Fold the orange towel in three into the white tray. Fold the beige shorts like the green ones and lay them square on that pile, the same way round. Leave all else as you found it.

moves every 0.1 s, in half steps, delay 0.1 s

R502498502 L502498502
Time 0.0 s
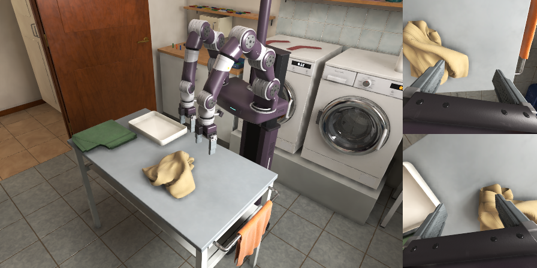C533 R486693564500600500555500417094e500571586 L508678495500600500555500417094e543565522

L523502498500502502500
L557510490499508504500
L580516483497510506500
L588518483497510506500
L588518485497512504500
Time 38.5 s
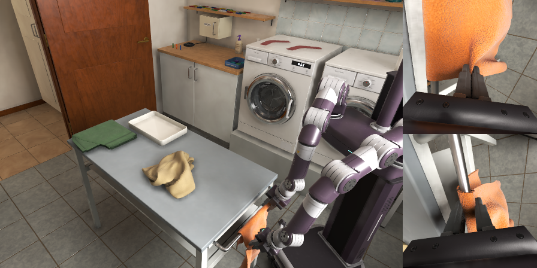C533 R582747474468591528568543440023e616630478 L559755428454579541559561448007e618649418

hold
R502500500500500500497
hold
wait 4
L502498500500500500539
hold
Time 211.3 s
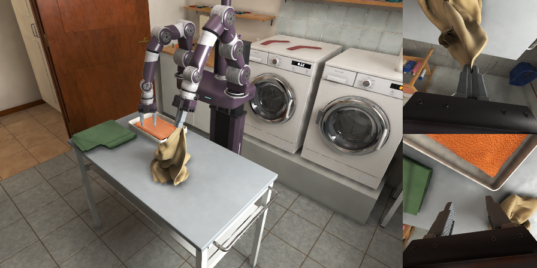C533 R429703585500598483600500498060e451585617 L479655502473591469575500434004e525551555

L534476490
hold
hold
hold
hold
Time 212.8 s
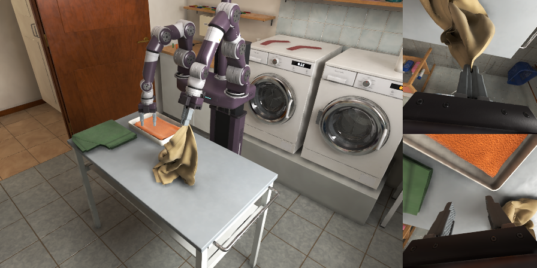C533 R429703585500598483600500498060e451585617 L485651500473591469575500434004e530549556

hold
hold
R528496491494496499500
R554492479488492500503e537498510
R566488473486490500500e541496511
R568488473486490498500e539498511
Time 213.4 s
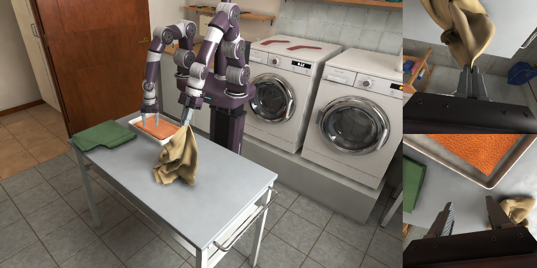C533 R434703583501598479600500501063e455585618 L485651500474591469575500434004e530549556

R568490473484490497500e540502517 Le502502502
R566488473484490497504e536500512
R566488473484490497500e530494505
R568490473484490497500e523492494 Le498498498
R568490473484490497500e524492492
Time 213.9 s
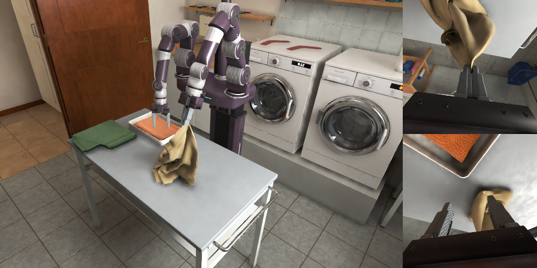C533 R450700575504594467600499509067e464584620 L485651500474591469575500434004e530549556

R565488475484490497503e522492490 Le500500500
R568488473484490497500e522496490
R563490476486490498500e522498492
R541492485490494498500e513500494
Re503500496
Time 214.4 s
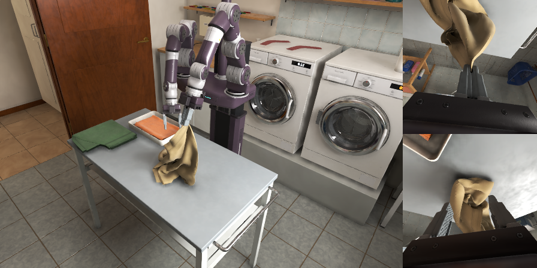C533 R468697567508589455598500518070e471582618 L485651500473591469575500434004e530548556

hold
hold
hold
hold
hold
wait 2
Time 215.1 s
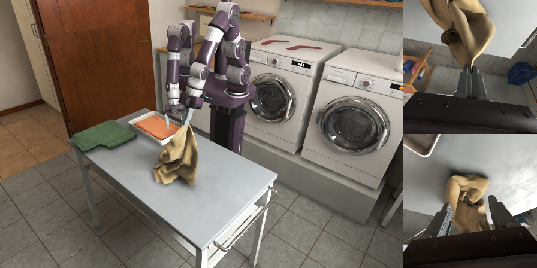C533 R469697566509588454598500518070e471582618 L485651500473591469575500434004e530548556

L499498504 B499501500
L495498503 B499502500
L493496505 B498504500
L491496505 B498505500
L491498505 B497506500
L487498506 B496507500
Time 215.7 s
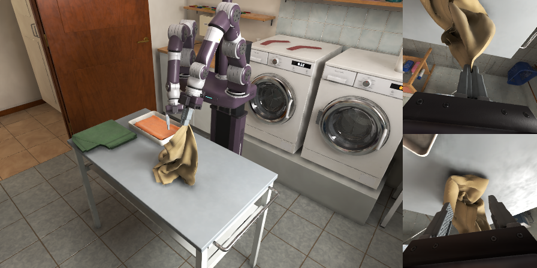C533 R470697566509588454598500518070e473582617 L485651500474591469575500434004e531549556

L483498507 B496509500
L483496507 B495510500
R502500502 L481498507 B495510500
L477498506 B494511500
L474498508 B494512500
